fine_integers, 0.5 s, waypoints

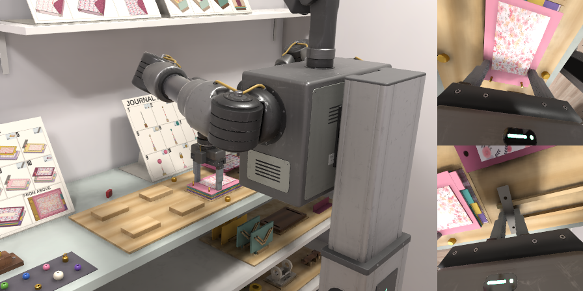R 428 -222 853, 0 0 -100, 4 -100 0, 19. L 460 -45 863, 0 0 -100, -100 -4 0, 84. Base. Camera -556 945 1466, 66 -68 -32, -71 -70 1
42817,-22205,85300,-31398,-622,44,1900,46017,-4544,86261,22655,-21729,11,8385,0,0,0

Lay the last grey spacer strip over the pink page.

42827,-22219,85881,-31393,-625,45,1401,46066,-4582,87180,22658,-21749,-20,8392,1,-1,2
